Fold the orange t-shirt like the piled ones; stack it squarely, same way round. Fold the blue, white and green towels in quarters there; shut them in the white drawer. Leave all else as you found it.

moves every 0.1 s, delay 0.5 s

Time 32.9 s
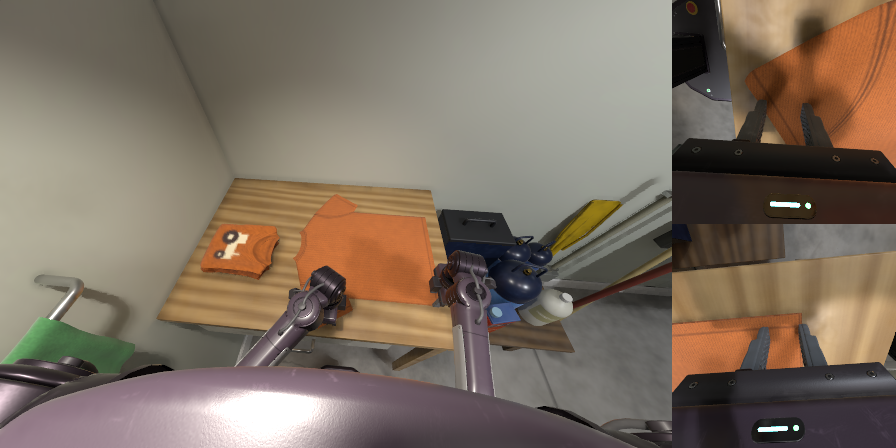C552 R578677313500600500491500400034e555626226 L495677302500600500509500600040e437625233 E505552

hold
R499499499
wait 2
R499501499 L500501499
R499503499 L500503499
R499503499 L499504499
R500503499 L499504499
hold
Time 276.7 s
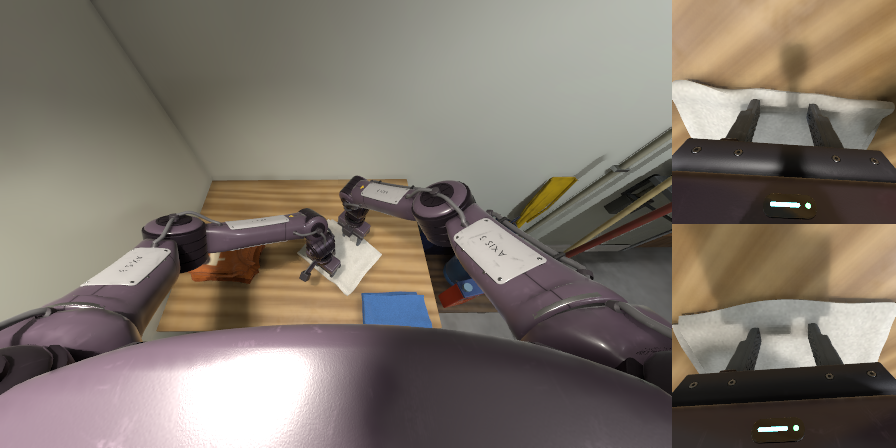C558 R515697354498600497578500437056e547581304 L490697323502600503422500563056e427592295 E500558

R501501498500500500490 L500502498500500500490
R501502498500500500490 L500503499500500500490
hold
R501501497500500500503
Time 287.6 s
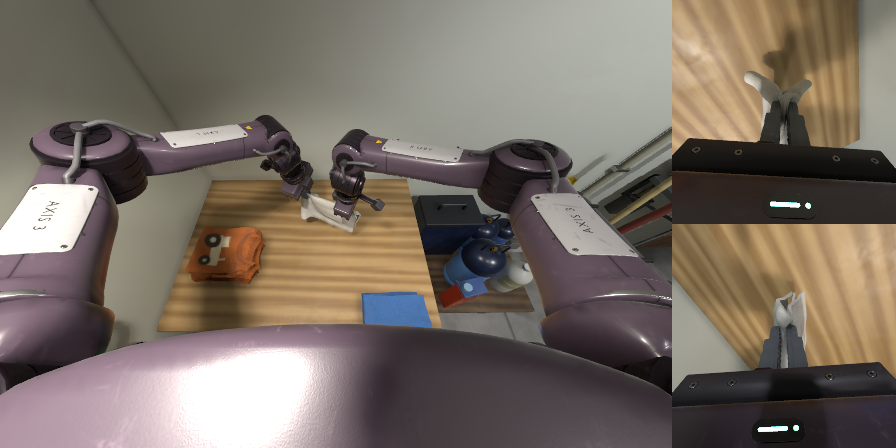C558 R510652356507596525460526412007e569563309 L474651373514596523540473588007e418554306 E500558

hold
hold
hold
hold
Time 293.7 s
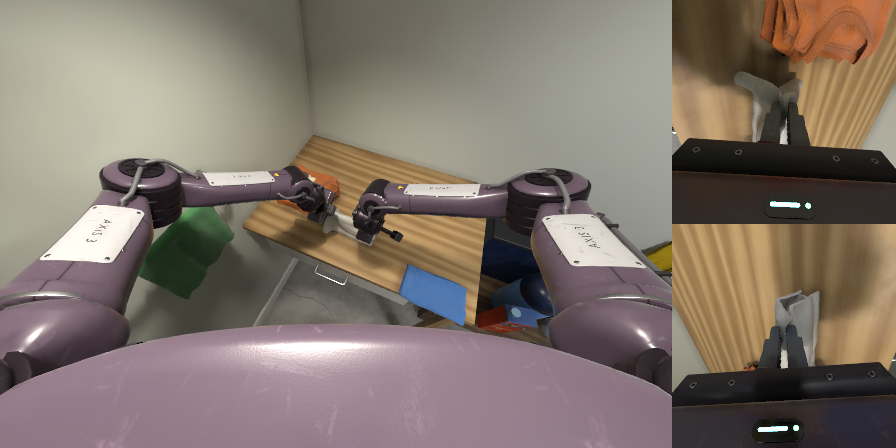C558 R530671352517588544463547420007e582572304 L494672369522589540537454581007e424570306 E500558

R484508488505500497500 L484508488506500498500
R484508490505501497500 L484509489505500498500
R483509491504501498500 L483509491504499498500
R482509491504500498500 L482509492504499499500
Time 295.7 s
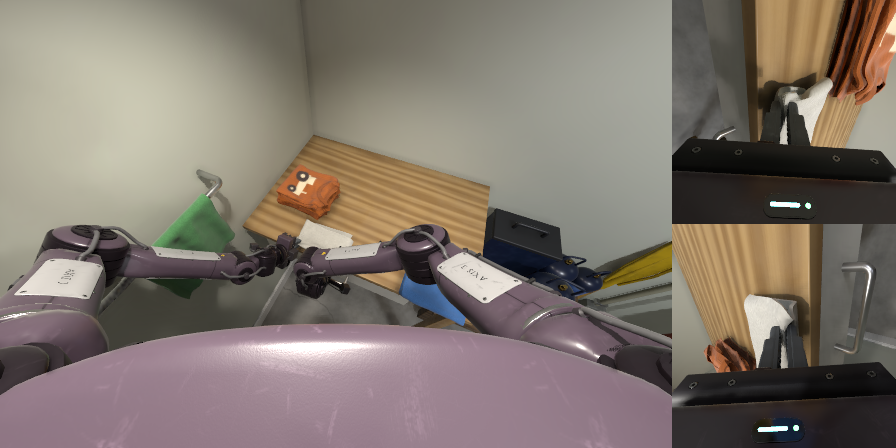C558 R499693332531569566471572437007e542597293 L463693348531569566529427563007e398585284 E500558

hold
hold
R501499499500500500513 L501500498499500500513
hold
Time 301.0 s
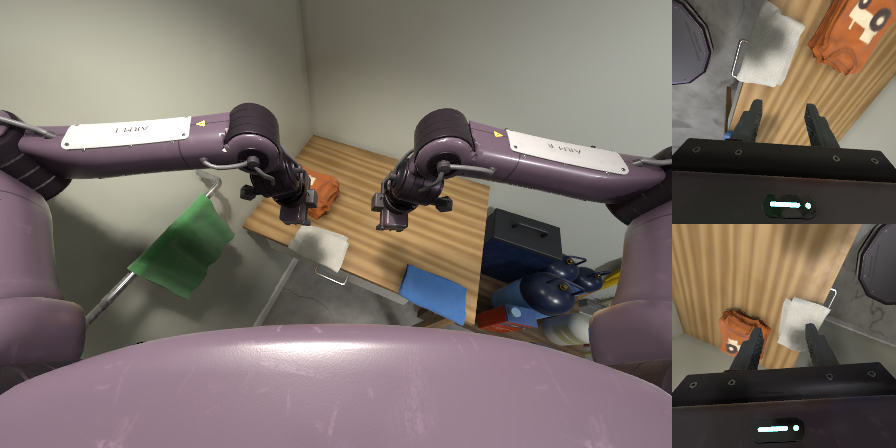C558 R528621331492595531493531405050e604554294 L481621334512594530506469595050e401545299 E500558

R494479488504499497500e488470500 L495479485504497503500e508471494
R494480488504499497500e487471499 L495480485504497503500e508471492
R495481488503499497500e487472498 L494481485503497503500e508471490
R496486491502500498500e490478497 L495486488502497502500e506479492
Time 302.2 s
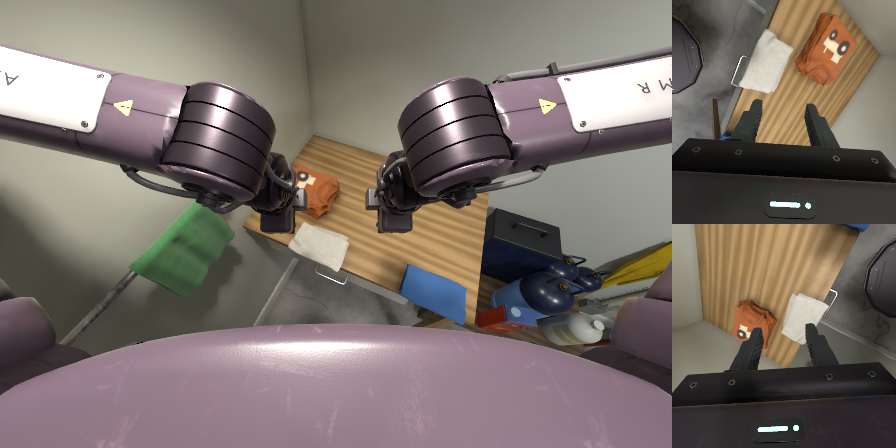C558 R524599320500591542500542409050e594519295 L476599320500591542499458591050e407513292 E500558

hold
R500500499
hold
hold
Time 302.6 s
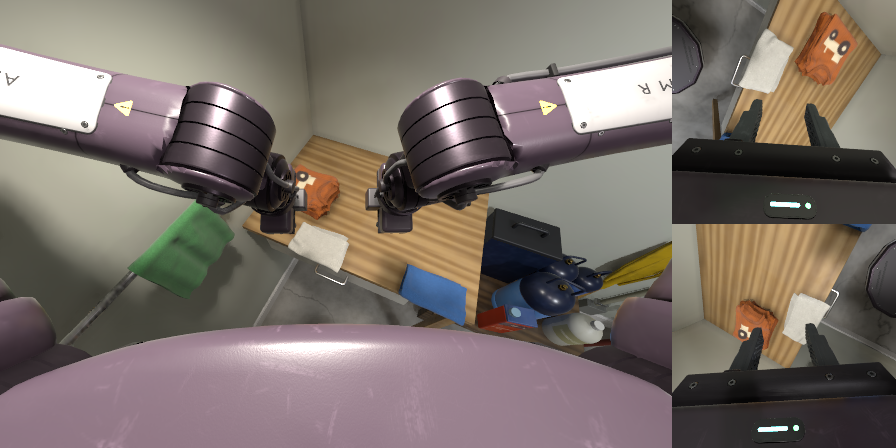C558 R524599320500591542500542409050e594519295 L476599320500591542499458591050e407513292 E500558

B501499504
B503498512
B505496521
B508494529
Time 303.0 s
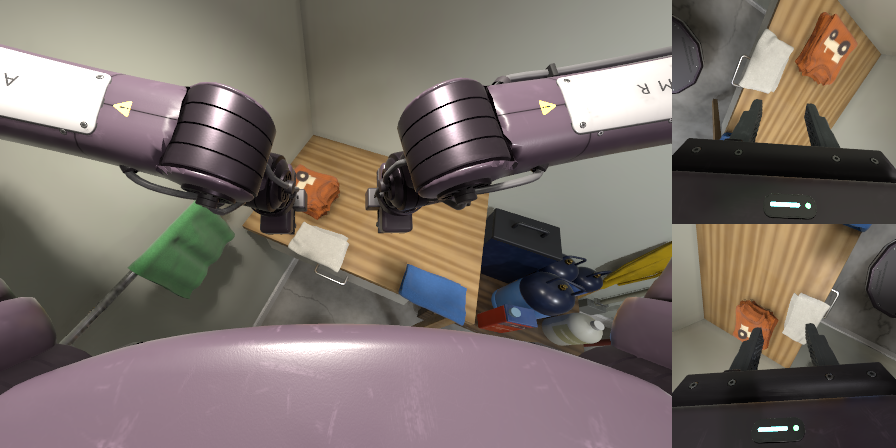C558 R524599320500591542500542409050e594519295 L476599319500591542500458591050e407513292 E500558

B510493537
B512492545
B513491552
B515489558
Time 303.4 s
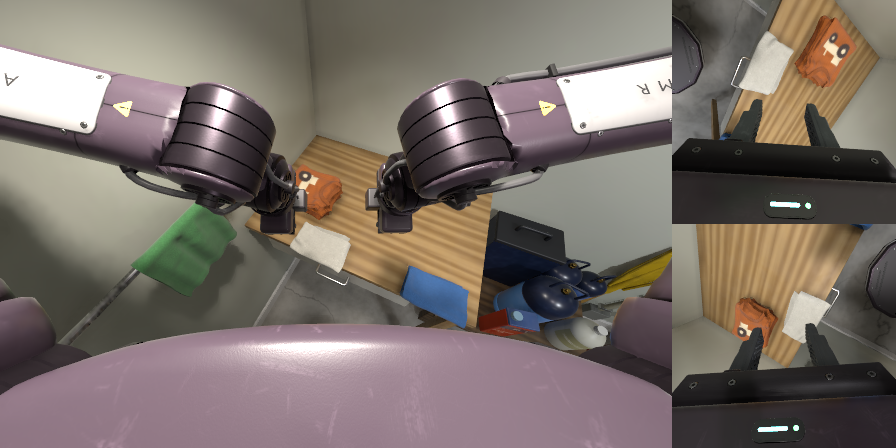C558 R523599320500591543501543409050e594519295 L476599320500591542500458591050e408513293 E500558

B517488563
B518488568
B519488572
B520487576
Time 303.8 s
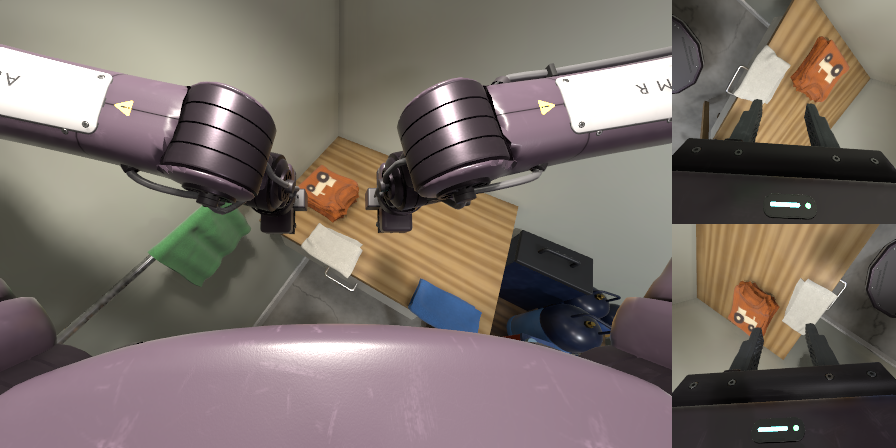C558 R523599320500591542500542409050e594519293 L476599320500591542500458591050e408513293 E500558

B521486578
B521486579
B521486580
B521486580
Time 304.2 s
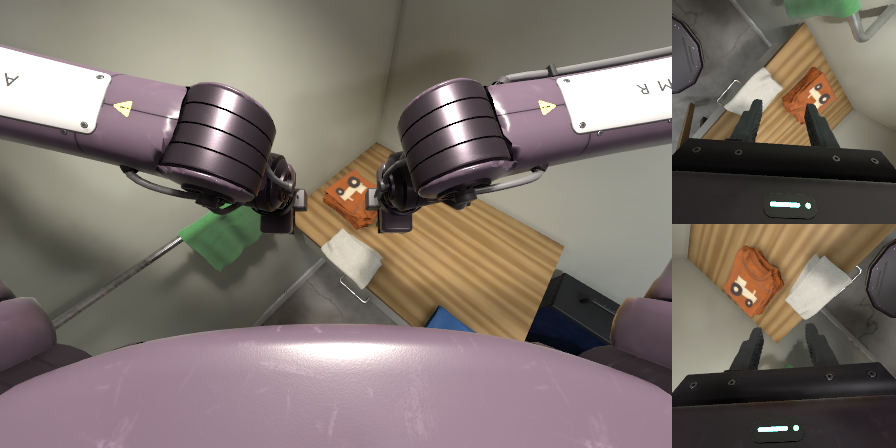C558 R523599320500591542500542409050e595519292 L476599320500591542500458591050e408513294 E500558

B521486578
B520487575
B519487572
B518488569
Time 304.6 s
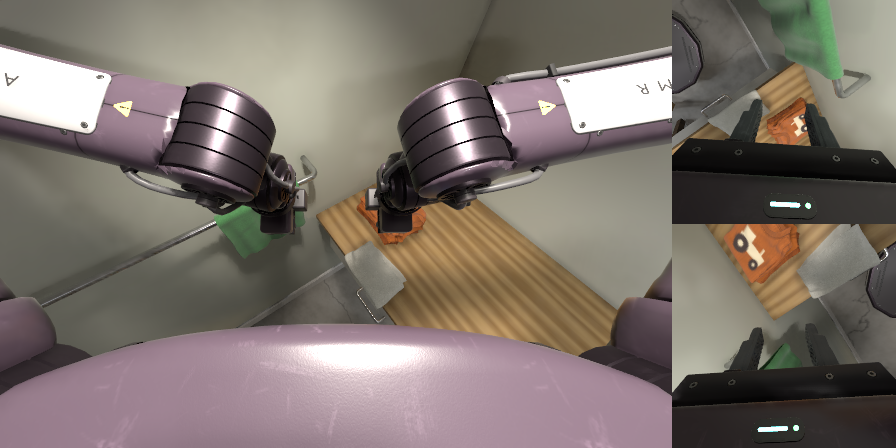C558 R523599320500591542500542409050e593519295 L476599319500591542500458591050e407513292 E500558

B517489564
B515489558
B513490552
B512492545
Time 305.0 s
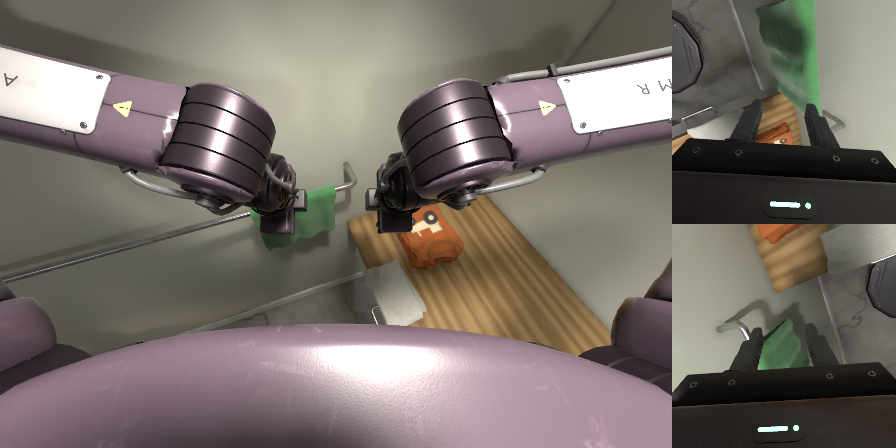C558 R523599320500591542500542409050e595519291 L476599319500591542500458591050e408513293 E500558

B510493537
B508494529
B505496521
B503498513
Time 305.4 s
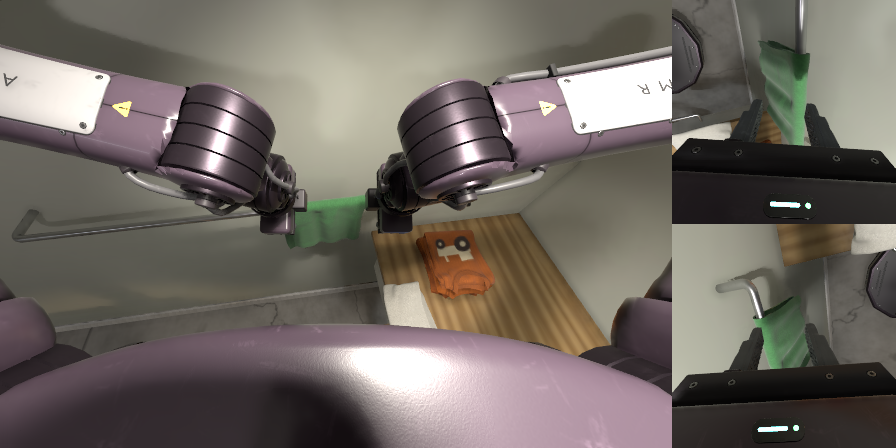C558 R524599320500591542500542409050e594519292 L476599319500591542500458591050e408513293 E500558

hold
hold
hold
hold
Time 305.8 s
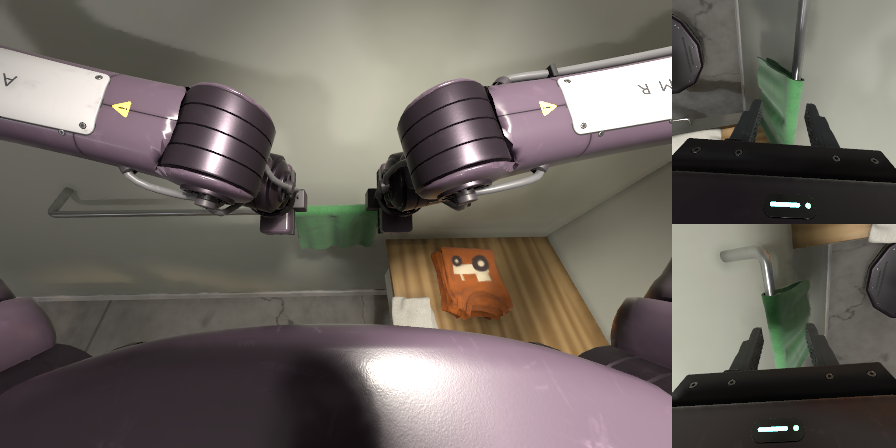C558 R524599320500591542500542409050e594519294 L476599319500591542500458591050e408513292 E500558

hold
R501500503498500500500 L501500503498500500500
R502501506495500500500e504499497 L502501507496500500500e501498499
R502503508494500500500e503496496 L503503509494500500500e504493498
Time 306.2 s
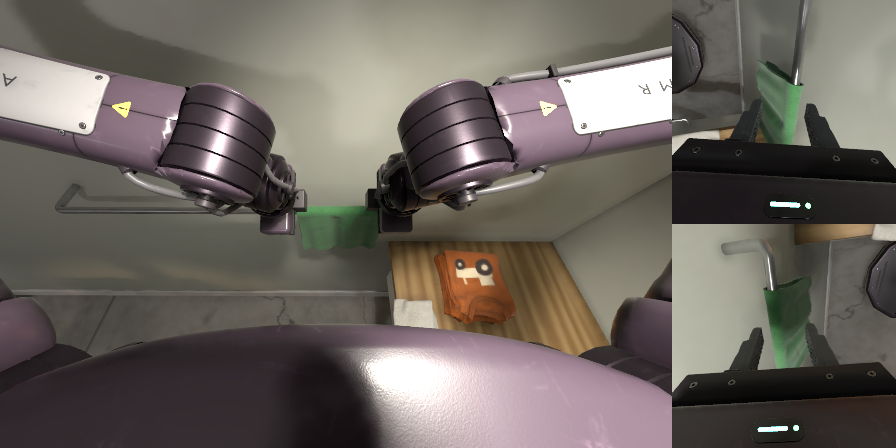C558 R524599320500591542501542409050e594519295 L476599319500591542500458591050e407513292 E500558

R503503509494500500500e502497497 L505503509493501500500e506491498
R503505510493500500500e501497498 L505504510493500500500e508493500
R503506511493500500500e498494498 L504506511493500500500e508499504
R503507511493500500500e496493499 L504507511493500499500e507504507
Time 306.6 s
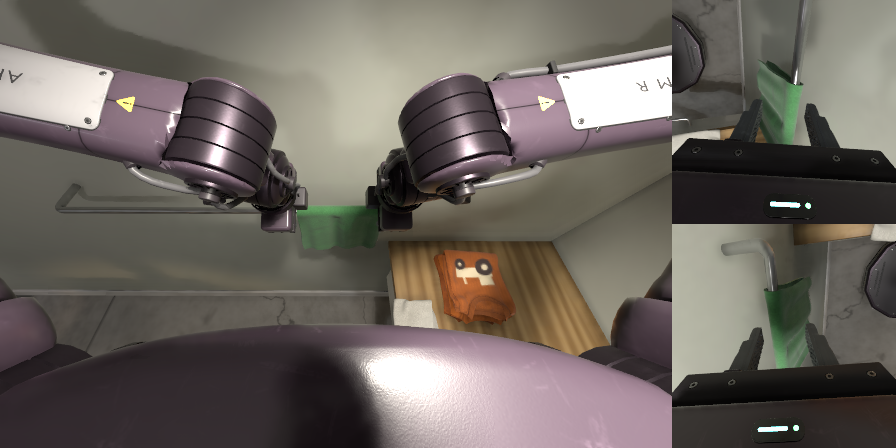C558 R524599321500592540501540408050e594520295 L476599321500592540500460592050e407513292 E500558

R503508510493500500500e495493500 L504508510493500499500
R502509509494500500500e493493501 L503509509494500500500
R502509507494500500500e492494501 L502510508495500500500
R502508505495500500500e494499503 L503509506496500500500
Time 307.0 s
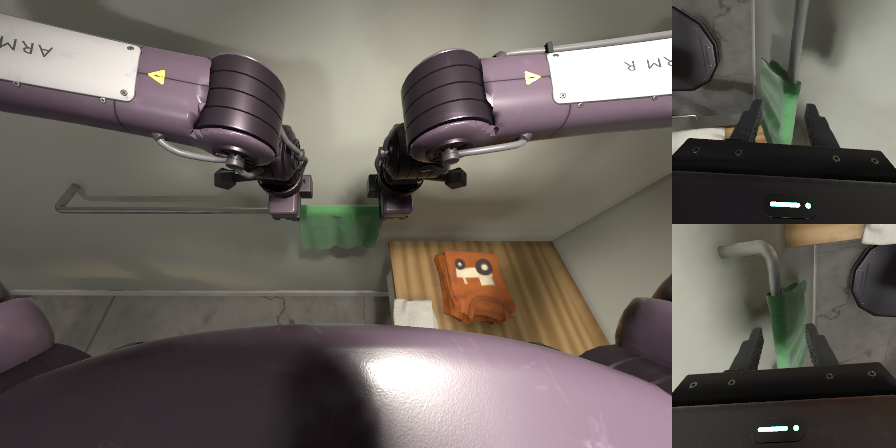C558 R525602327500596529501529404050e594517293 L478601326499596529500471596050e411510292 E500558

R502507504497500500500e496503505 L503507504497500500500
R501504502 L501504502498500500500
R500501499
hold
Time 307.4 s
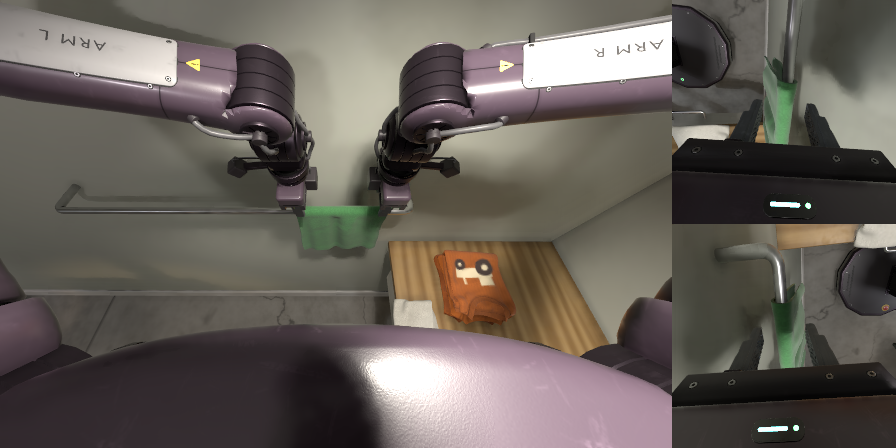C558 R526606331500598520501520402050e592514293 L479605330500598520500480598050e413512294 E500558

hold
L500499498
hold
hold
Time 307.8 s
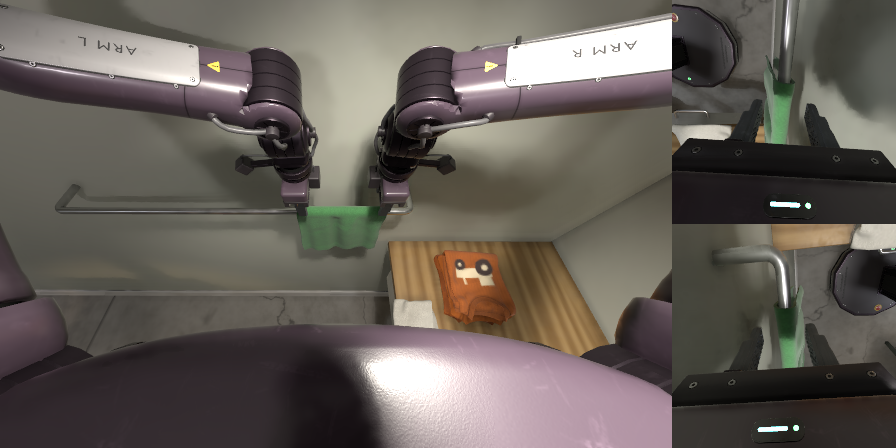C558 R527608333500599516501516401050e591514294 L480608333500599516500484599050e415514296 E500558

R499500499 L500500500
R499499499
hold
hold
hold
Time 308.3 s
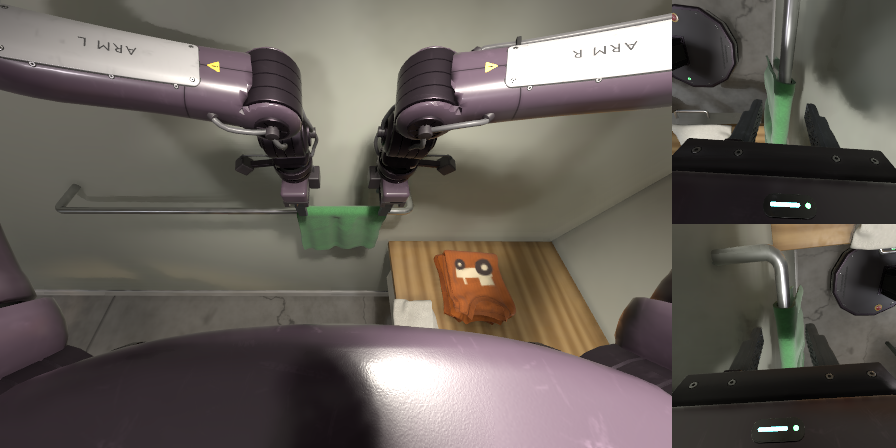C558 R527608333500599516501516401050e591514294 L480608333500599516500484599050e415514297 E500558

R500503499 L500502499
R500507500500500500497 L500506500500500500497
R500510500 L500510500
R500512500 L500512501
R500512500 L500512501
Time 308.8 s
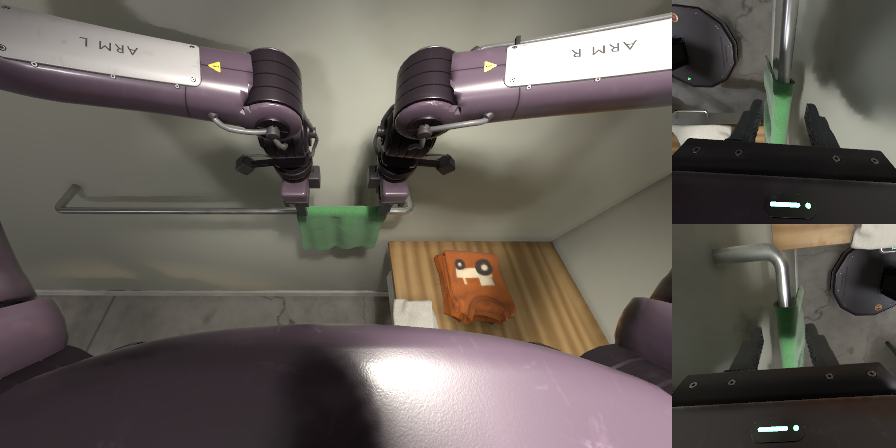C558 R527608333500599516501516401050e591514294 L480609333500599516500484599050e416514297 E500558

R499512500 L500512500
R499512500 L499512500
R500512500500500500497 L499512500500500500497
R500510500 L500510500
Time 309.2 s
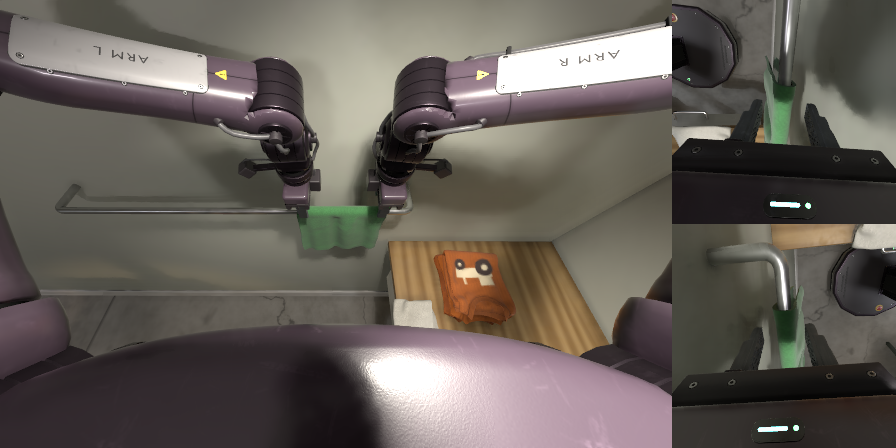C558 R527612333500599516501516401047e590516295 L480612333500599515500485599050e416515298 E500558

R500507500 L500508500
R500504500
hold
R499499498 L500499498
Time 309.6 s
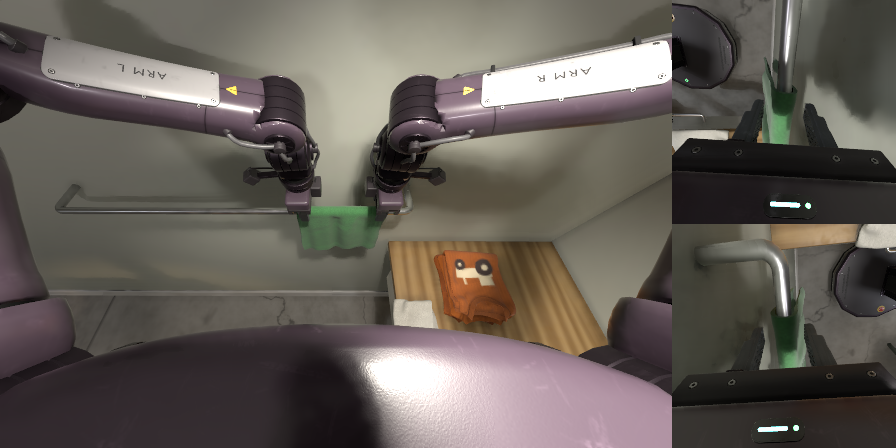C558 R526618334500599516501516401044e589519297 L480618334500599516500484599044e417519300 E500558

R499499498500500500497 L500499498500500500497
hold
R500499499
hold
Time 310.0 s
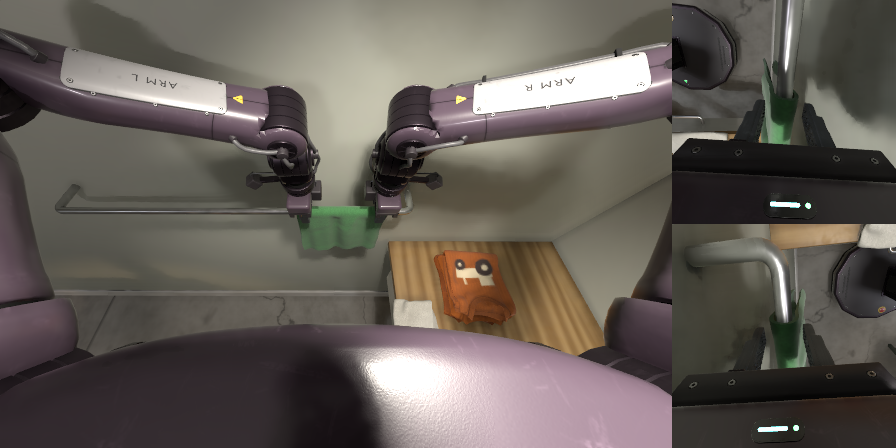C558 R527621334500599516501516401044e589521298 L480621334500599515500485599044e417521301 E500558

R500499499500500500497 L500500499500500500497
hold
R500499498500500500497 L500499498501500500497
hold
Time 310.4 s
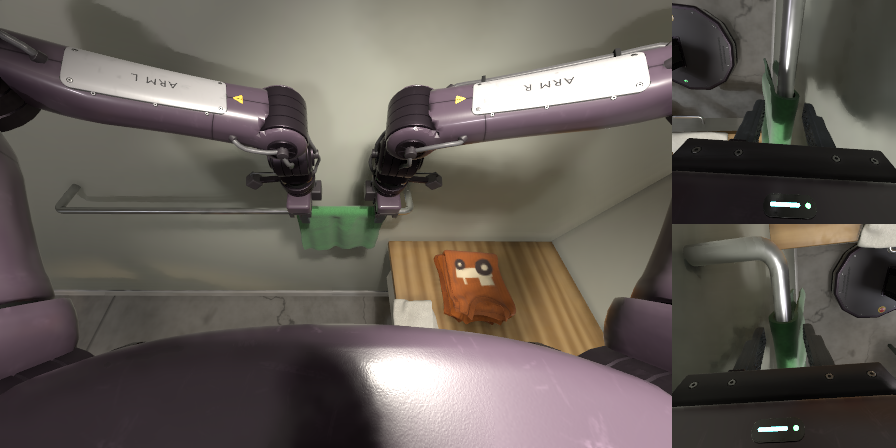C558 R526621334500599516501516401044e589521298 L480621334500599515500485599044e417521301 E500558

R500499498500500500497 L500499499500500500497
hold
R500500499500500500497 L500500499500500500497
hold
